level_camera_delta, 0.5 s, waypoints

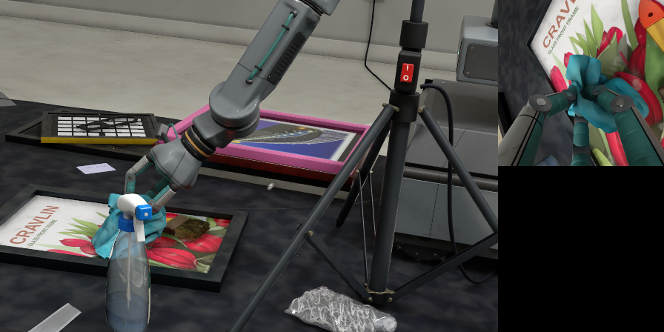R -163 543 1355, -67 75 -2, 75 67 4, 2, tips 0 -8 148, 8 6 149, -8 5 149. Camera 626, 3 32 95, 100 -8 0

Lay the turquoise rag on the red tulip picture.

R500548500499500502537t500529480i466480470m535479469
